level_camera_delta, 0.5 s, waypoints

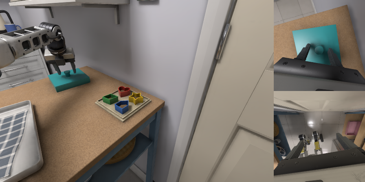R 355 144 78, 0 100 0, 87 0 -49, 110. L -353 268 631, -12 92 37, 95 0 30, 60. Base. Head 28 31. Camera 326, 0 52 85, 100 0 0

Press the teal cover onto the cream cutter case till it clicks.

R500500500 L498510504500500500500 B500500500
